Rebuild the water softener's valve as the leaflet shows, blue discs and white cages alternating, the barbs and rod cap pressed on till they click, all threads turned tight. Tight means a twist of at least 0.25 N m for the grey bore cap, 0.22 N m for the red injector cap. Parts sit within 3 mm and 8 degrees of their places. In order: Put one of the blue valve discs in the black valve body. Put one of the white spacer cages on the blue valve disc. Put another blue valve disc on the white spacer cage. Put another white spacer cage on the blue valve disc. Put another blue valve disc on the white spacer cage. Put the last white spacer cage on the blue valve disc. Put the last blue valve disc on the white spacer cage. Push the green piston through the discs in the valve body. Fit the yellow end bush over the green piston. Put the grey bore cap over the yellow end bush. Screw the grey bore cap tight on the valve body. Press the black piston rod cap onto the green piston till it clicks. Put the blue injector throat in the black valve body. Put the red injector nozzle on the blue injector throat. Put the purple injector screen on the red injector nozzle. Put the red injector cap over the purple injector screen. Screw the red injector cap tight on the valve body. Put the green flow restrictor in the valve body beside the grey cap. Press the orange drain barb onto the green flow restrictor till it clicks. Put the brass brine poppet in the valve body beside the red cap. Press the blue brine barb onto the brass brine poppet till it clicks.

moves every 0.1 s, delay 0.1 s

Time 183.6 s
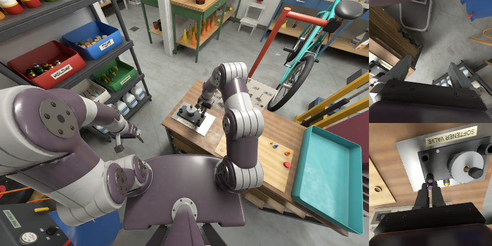C561 R534684377500600500415500553013e538572334 L436645305500600500400500496094e450532265

hold
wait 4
R500503499
R500507500
R501509500
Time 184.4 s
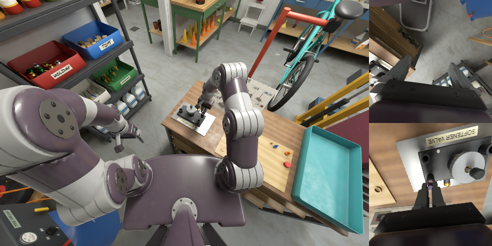C561 R534685377500600500415500553013e538573335 L436645305500600501400500496094e451532265

R501509499
R500508498
R500506499
hold
